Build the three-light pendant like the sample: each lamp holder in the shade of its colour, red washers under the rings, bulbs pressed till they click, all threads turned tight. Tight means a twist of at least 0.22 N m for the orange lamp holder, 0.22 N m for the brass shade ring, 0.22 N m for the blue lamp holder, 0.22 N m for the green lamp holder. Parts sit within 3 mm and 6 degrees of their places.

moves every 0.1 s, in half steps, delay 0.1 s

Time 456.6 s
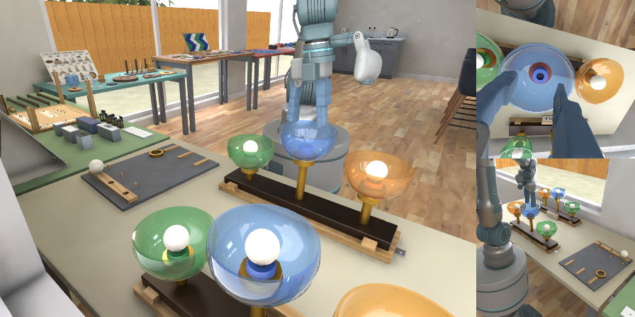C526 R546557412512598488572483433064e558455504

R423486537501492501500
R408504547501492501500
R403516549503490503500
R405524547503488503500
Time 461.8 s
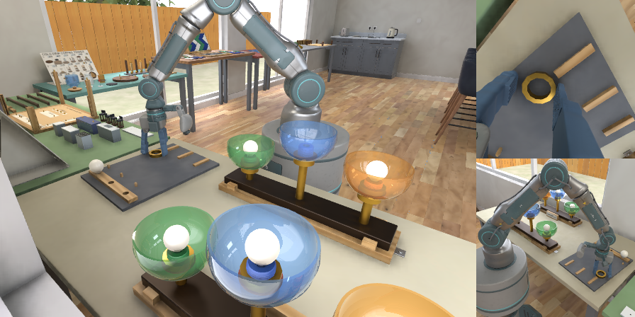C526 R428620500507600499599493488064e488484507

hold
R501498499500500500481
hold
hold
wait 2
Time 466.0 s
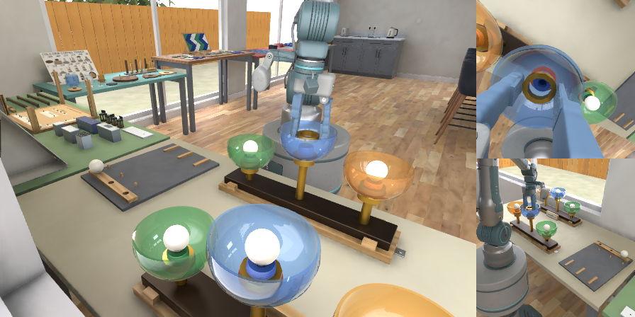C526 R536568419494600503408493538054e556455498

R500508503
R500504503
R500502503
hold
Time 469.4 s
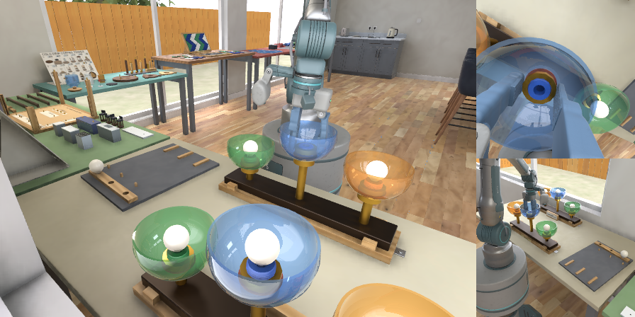C526 R536576420494600503411493545054e556456494

R517498519500596497500
R523498517500604497500
R524498512500608497500
R527498507498608496500
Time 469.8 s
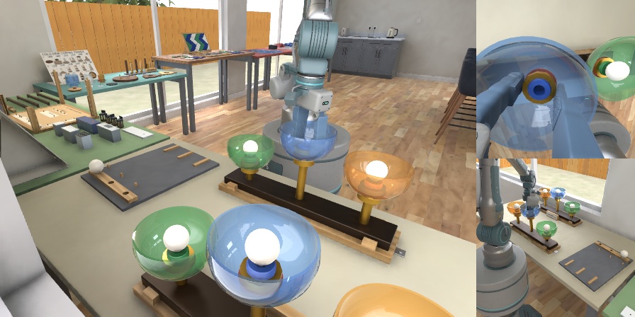C526 R539576423497600506460493591054e556456495

R528498502497608497500
R527498495499608499500
R525498491499606499500
R522498488497606497500
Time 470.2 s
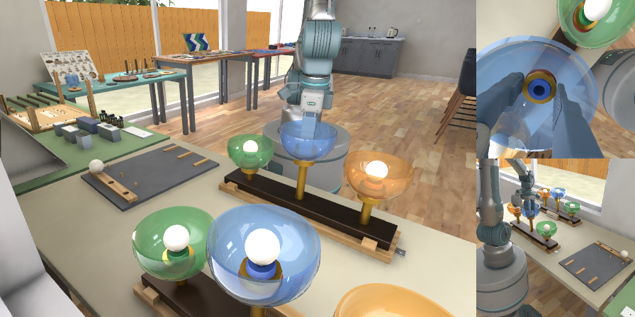C526 R545576423502600507539493592054e556456495

R519498483497608497500
R514498480499608499500
R509498479499608499500
R504498476499608499500
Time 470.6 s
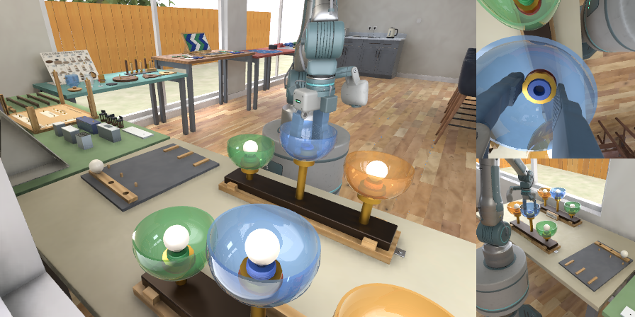C526 R548576419506600503594493534054e557456494

R500498477499606499500
R494498477497606500500
R490498479497608500500
R484498482499608499500
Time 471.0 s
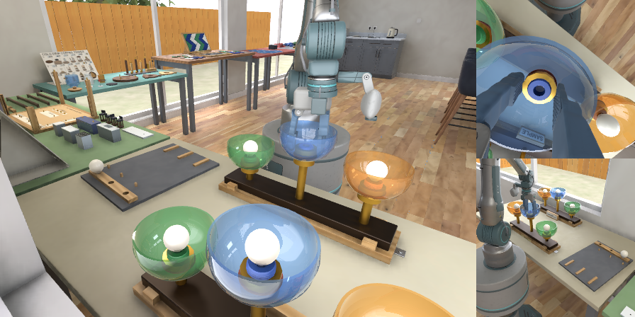C526 R548576414506600498589494455054e556457492

R480498486499608499500
R479498491497608500500
R476498496499608501500
R475498501499608501500
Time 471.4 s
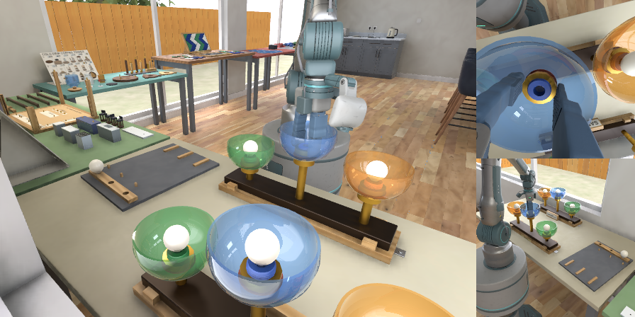C526 R544577410503600494528494404054e556457491

R475498506499608501500
R476498510499606501500
R479498516500606500500
R482498522500608500500
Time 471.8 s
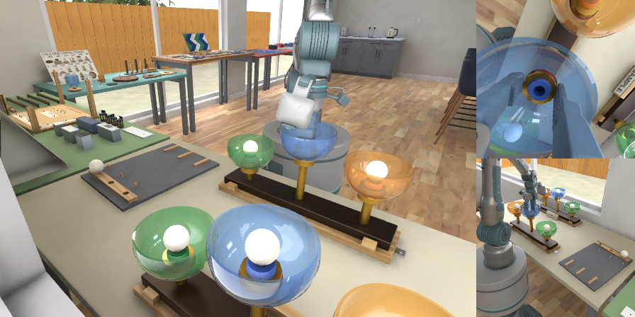C526 R538577411497600495450494414054e555457491

R486498523500606500500
R492498523501588501500
R496498518501564501500
R499498510501534501500
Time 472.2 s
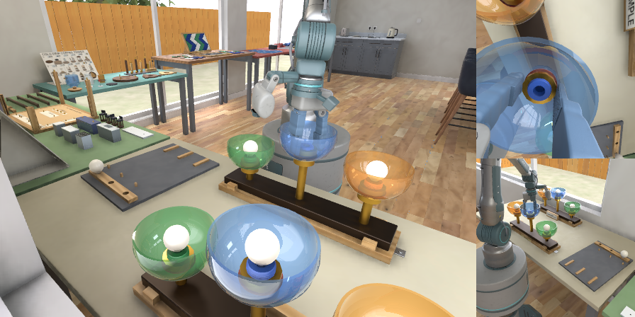C526 R535577415494600498404494472054e555457492

R500498506501512501500
hold
hold
R500498503500500500510
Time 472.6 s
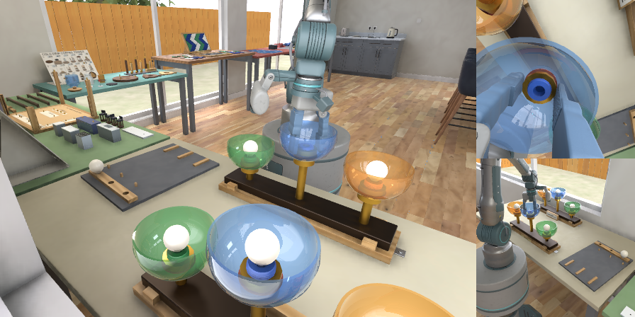C526 R535577416494600499401494487054e555457492

R500498503500500500507
hold
hold
hold
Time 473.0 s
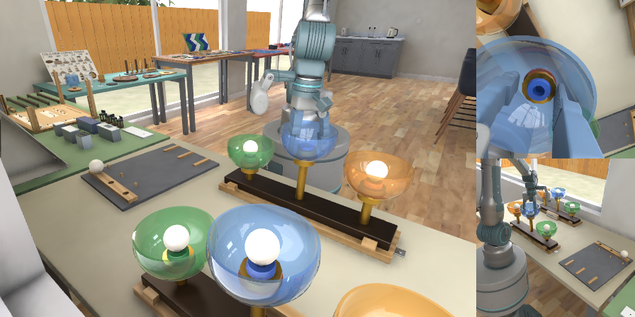C526 R535577416494600500401494487061e555457492

R500494503
R499492501499496501500
R500492494499474501500
R503492489500448500500
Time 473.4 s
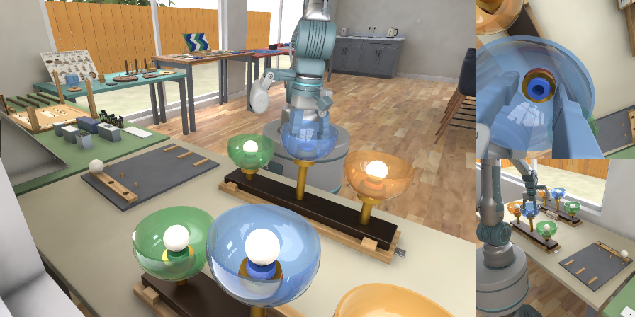C526 R535576416493600499402493484061e555456492

R508494483500420500500
R514496480500398500500
R521498481500390500500
R525498485500388500500
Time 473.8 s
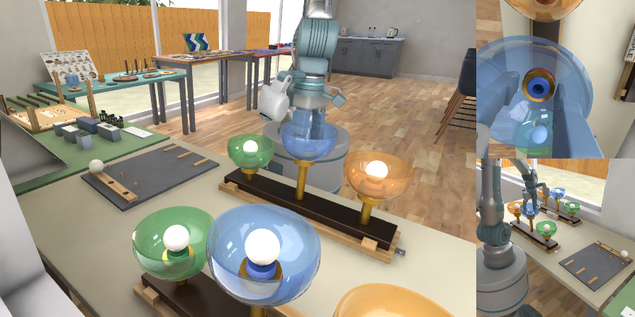C526 R537575411495600496431494428061e555457491

R527498492499388501500
R528498497499388499500
R530498504500388500500
R530498509500388500500
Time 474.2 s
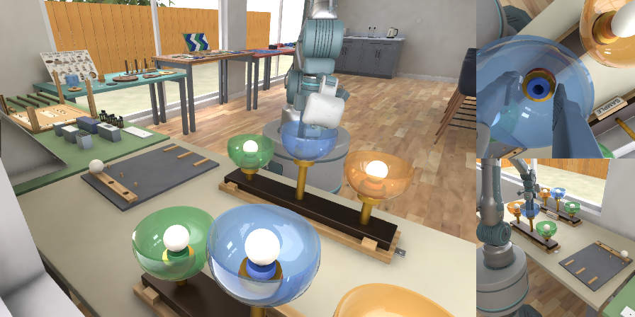C526 R542576409500600494509494401061e556457491

R527496515500388500500
R523496519500388500500
R520498525500388500500
R516498529500388500500
